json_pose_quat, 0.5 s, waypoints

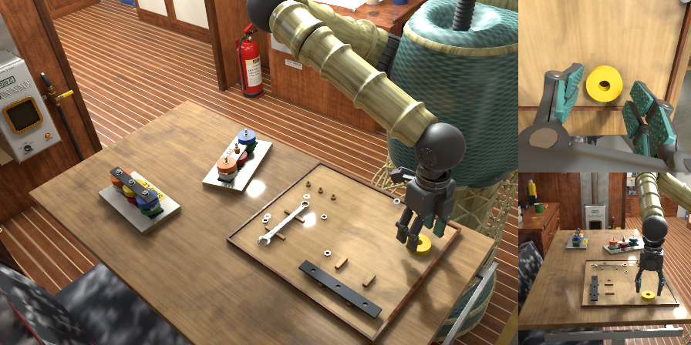R 505 252 905, 1 -1 -100, -99 16 -1, 64. Camera 1129 587 1653, -43 -63 -64, -78 62 -9
{"arm": {"position": [0.505, 0.252, 0.905], "rotation": [0.000, -0.649, 0.761, -0.004], "gripper": 0.064}}

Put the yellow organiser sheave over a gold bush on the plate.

{"arm": {"position": [0.506, 0.251, 0.878]}}
